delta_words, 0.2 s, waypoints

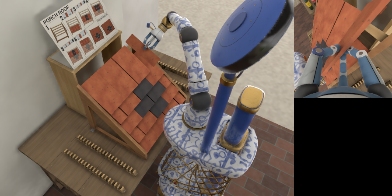R -26 1058 1278, -68 58 -45, 0 62 79, 4, tips 0 -15 145, 2 5 145, -7 5 143. Base. Camera 2173, -1 78 63, 100 1 0

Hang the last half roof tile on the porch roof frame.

R down 14 away 15 tipnear 1 cw 2 tipleft 1 open 26t500529481i470479468m529483473 B500500500
